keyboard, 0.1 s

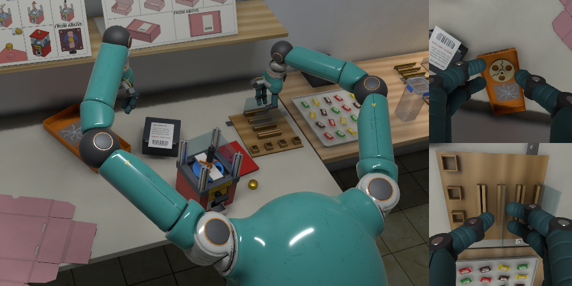R 313 1177 1385, -4 100 8, -44 -9 89, 13, tips 0 -16 146, 12 15 147, -12 15 147. L -153 1026 1129, 0 100 0, -84 0 -55, 31, tips 0 25 145, 12 -24 147, -12 -24 146. Base. Camera 1318, 8 70 70, 99 -12 0

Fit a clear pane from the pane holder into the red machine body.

R> d1 f1 w3 e1
